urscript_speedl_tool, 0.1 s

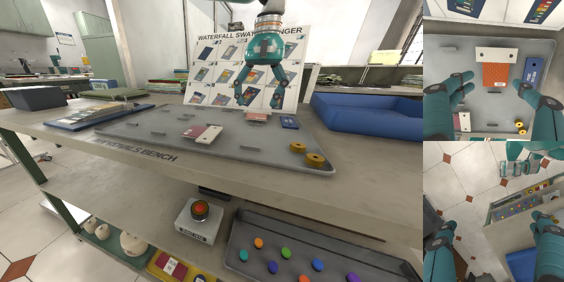R 308 -121 -108, 0 100 -1, -74 1 67, 126, tips 0 -75 146, 12 74 147, -12 74 147. L 126 77 400, 0 100 -1, 94 0 -34, 67, tips 0 43 146, 12 -42 147, -12 -41 147. Base. Camera 135, 0 45 89, 100 0 0

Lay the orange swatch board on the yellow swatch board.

speedl(in_tool([0.000, 0.000, 0.000, 0.00, 0.00, 0.00]), a=5) # right
rq_move(0) # right
set_thumb([0.000, 0.000, 0.000]) # right
set_index([0.000, 0.000, 0.000]) # right
set_middle([0.000, 0.000, 0.000]) # right
speedl(in_tool([0.000, 0.000, 0.000, 0.00, 0.00, 0.00]), a=5) # left
rq_move(119) # left
set_thumb([0.000, 0.000, 0.000]) # left
set_index([0.000, 0.000, 0.000]) # left
set_middle([0.000, 0.000, 0.000]) # left
set_base([0.000, 0.000, 0.00])
